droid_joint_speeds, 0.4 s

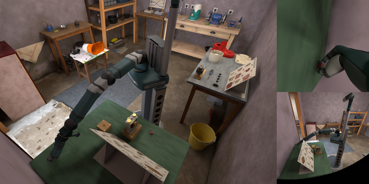R joints -27 87 35 2 -59, 815 359 15, 66 -24 -71, 34 94 0, 3, tips 16 33 123, 16 59 125, 6 44 68. Torso joints 709. Base. Camera 508 912 883, -33 -67 -67, -91 42 2

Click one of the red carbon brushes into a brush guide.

[0.00, -0.13, 0.15, -0.02, 0.00, 1.00, 0.005, 0.059, -0.030, 0.012, -0.054, -0.034, 0.000, 0.000, -0.005, 0.000, 0.000, 0.000, 0.000]
